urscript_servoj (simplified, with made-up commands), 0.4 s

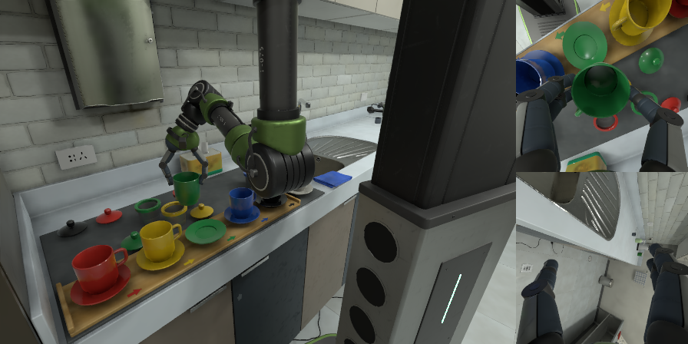R joints 34 -15 132 0 -98 0, 425 -456 253, 70 -48 -52, 43 -30 85, 126, tips 0 -75 146, 12 74 147, -12 74 147. L joints 10 -11 122 -42 -98 -127, 355 355 177, -16 6 -99, 21 98 3, 67, tips 0 41 145, 12 -42 147, -12 -43 147. Torso joints 799. Base. Camera -343 418 482, 85 -35 -39, -39 -92 -1
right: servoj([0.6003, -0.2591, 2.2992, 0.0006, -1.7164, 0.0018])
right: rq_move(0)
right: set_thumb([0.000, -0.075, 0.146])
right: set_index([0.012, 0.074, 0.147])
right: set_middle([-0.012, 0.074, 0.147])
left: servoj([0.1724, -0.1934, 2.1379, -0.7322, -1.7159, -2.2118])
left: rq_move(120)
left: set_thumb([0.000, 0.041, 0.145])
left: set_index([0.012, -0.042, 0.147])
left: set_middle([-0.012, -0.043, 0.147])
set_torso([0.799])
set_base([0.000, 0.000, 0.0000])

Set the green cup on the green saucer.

right: servoj([0.5973, -0.2565, 2.2957, -0.0008, -1.7165, 0.0038])
left: servoj([0.0970, -0.4701, 2.1922, -0.6507, -1.4078, -2.3088])
left: rq_move(149)
left: set_thumb([0.000, 0.023, 0.142])
left: set_index([0.012, -0.027, 0.145])
left: set_middle([-0.012, -0.027, 0.145])
set_base([0.000, 0.000, -0.0004])
